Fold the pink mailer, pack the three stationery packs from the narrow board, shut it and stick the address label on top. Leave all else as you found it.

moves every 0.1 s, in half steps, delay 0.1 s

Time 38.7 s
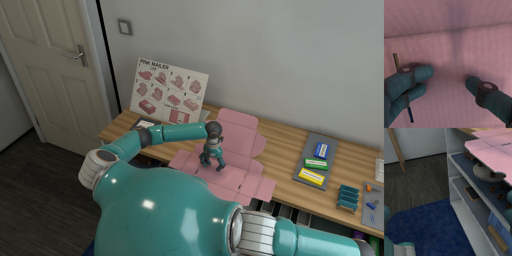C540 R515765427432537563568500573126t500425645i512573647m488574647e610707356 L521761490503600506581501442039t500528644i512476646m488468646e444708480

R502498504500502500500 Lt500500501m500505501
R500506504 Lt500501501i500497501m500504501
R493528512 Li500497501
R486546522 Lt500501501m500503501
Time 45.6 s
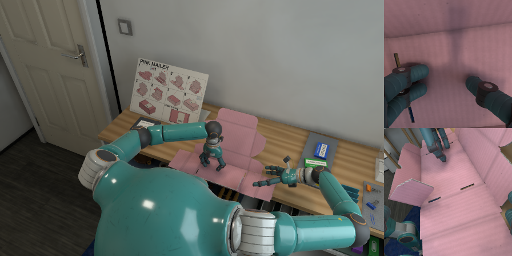C540 R572751466419546538554531578126t500425646i512574646m488574647e610702374 L521761490504600507582501442042t500529645i512471647m488468646e444707480

R477516531
R463518529
R463508515
R477496493
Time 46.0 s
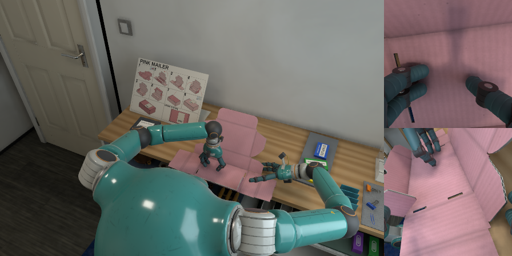C540 R568754473420546538554531578126t500425646i512574646m488574647e607704381 L521761490504600507582501442042t500529644i512471647m488468646e444708480

R479484470
R471478456 Lt500501501
R457478460i500499501
R446480479
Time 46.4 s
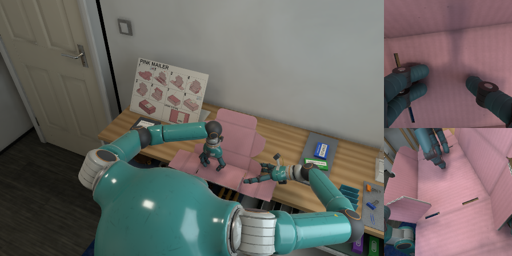C540 R563752470420546538555530578126t500425646i512575646m488574647e610702375 L521761490503600507582501442042t500529644i512471647m488469646e444708480

R436486501i500496502e502488508
R431492522
R442504536i500495502 Lt500502501
R460518543i500495502
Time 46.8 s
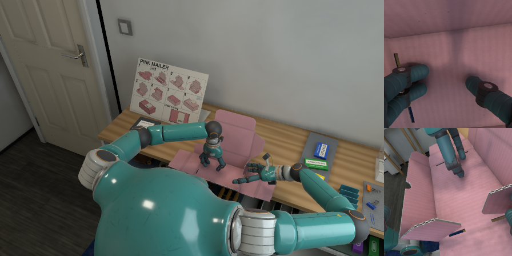C540 R549748467420546538555530578126t500425646i512576646m488574647e611700375 L521761490504600507582501442042t500528645i512471647m488468646e444707480

R483526543
R496528539
R501520526i500501500
Rt500501500i500501499m500499499
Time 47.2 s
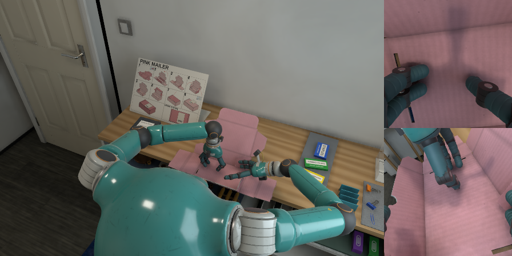C540 R544752476420546538554531578126t500425645i512572647m488574647e606704384 L521761490504600507582501442042t500529645i512471647m488468646e444707480

R501492488t500504501i500499500m500501499
R505478469t500507503i500495502m500498501
R517476461t500511503i500492502m500493502
R533484462t500511503i500492502m500492502
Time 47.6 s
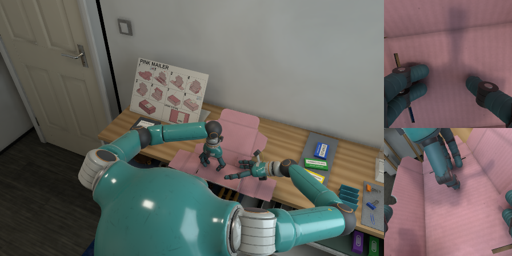C540 R544750474420546538555530578125t500428647i512571648m488571648e607703382 L521761490504600506582501442042t500529645i512471647m488469646e444707480

R555492461500500500500t500515503i500488503m500488503e521480455
R573498453t500516502i500488502m500488502e520480444
R576502440506502499500t500490496i500507497m500507497e519484427
R571504429510506498500t500489496i500508497m500508497
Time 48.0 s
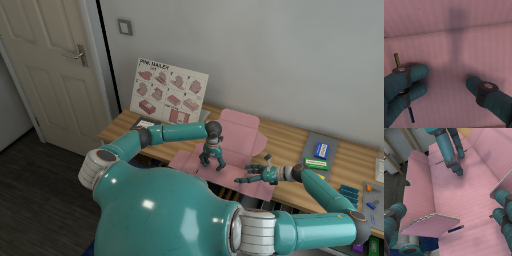C540 R555748464420547539555530578097t500445651i512559651m488559651e612699371 L521761490504600506582501442042t500529645i512471647m488469646e444708480

R559510424512508497500t500498498i500501499m500501499
R550514423512508497500t500498498i500501498m500501498e502496404
R540524420512510497500t500499498i500504498m500504498e491506400
R531534415514512496500t500497498i500503498m500504498e481516394
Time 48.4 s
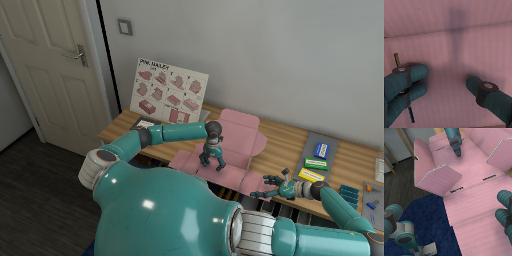C540 R568749448424545547560522577106t500439647i512562649m488562649e614696352 L521761490504600507582501442042t500529645i512471647m488469646e444708480

R522534424512510497500t500501499m500502499e476518407
R512536437507510497500t500507501i500496501m500496501e475522423
R507522463t500501500i500499500m500499500e482516453
Rt500504501i500496501m500496501
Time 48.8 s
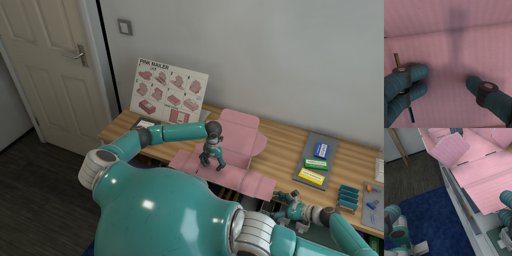C540 R573756432430544556567513573110t500438646i512565647m488565647e610700332 L521761490504600507582501442042t500529645i512471647m488469646e444707480

Rt500508501i500493501m500493501
R502502504500500500500t500511502i500491502m500491502
R501502502t500494499i500502499m500501499
R501502502t500492498i500502498m500502498
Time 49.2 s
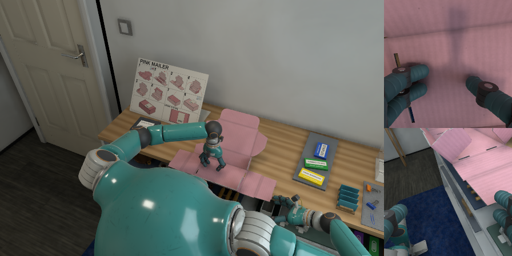C540 R574757430430544557567512573095t500446647i512558648m488559648e609701329 L521761490504600507582501442042t500529645i512471647m488469646e444708480

R501518502508504498500t500494499i500503499m500503499
R504540503516510497500t500500499i500501499m500501499
R504556503518512496500t500504500i500498500m500498500
R505564506516510497500t500509501i500493501m500493501
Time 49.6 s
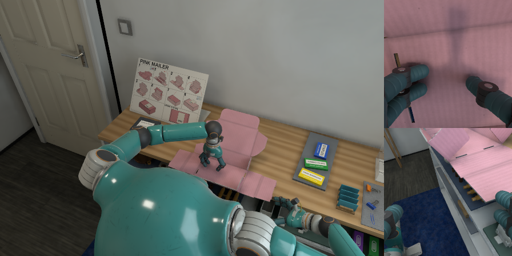C540 R574761430433541562570507571104t500440646i512561647m488561647e606705327 L521761490504600507582501442042t500529645i512471647m488469646e444708480

R500560509510506498500t500502500i500496500m500496500
R494550511t500503500i500497500m500497500
R480528518t500496499i500501499m500501499e495518518
R465508525t500499500i500498500m500499500
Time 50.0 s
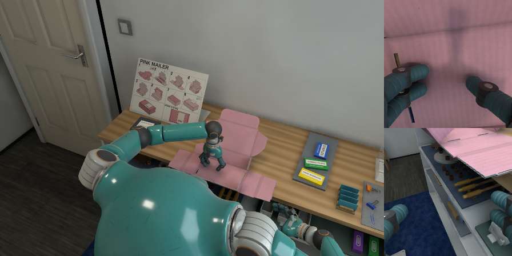C540 R574772431437537568573500568094t500445646i512556647m488556647e600717327 L521761490504600507582501442042t500529645i512471647m488469646e444708480

R471492523502498495500t500508500i500492500m500492500
R482484513505494491500t500503500i500497500m500496500
R493474510508488485500t500506500i500496500m500496500
R500468509512482479500t500497500i500500499
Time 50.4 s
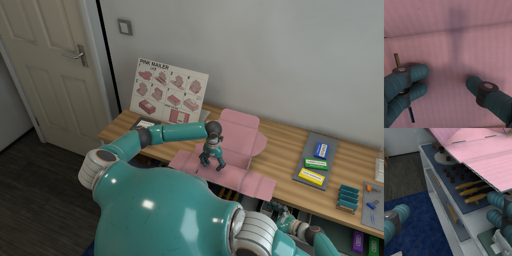C540 R568772436437538568572497569086t500449646i512551647m488551647e601717330 L521761490504600507582501442042t500529645i512471647m488469646e444707480

R506466508514480474500t500499500i500498500m500498500
R510472507516480473500t500506500i500493500m500493500
R510476507517478474500t500515499i500488500m500488500
R512478507518478476500t500515499i500488500m500488500
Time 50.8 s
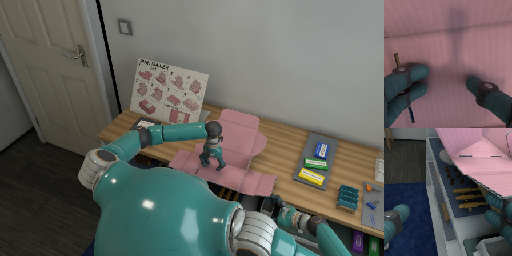C540 R569766437435542563562480576085t500447646i512550647m488550647e604712331 L521761490504600507582501442042t500529645i512471647m488469646e444707480

R511480510518478476500t500497500i500503500m500503500
R510482511518476476500t500493500i500507500m500506500e512486516
R508484512518476476500i500509500
R504486514518476476500t500499500i500505500m500501500
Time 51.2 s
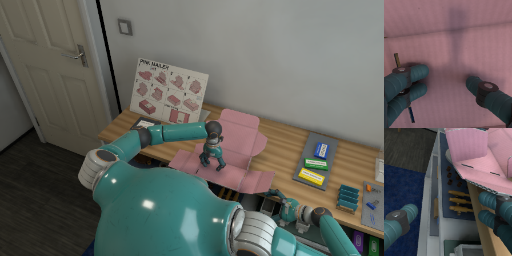C540 R571761439433547558540458581072t500455646i512544647m488544647e607710335 L521761490504600507582501442042t500529644i512471647m488469646e444707480

R503484516518476476500t500501500
R501486517516476477500t500502500i500500499m500498500
R500488518517474479500t500504500i500498500m500498500
R500488520519474480500t500511499i500492499m500492499
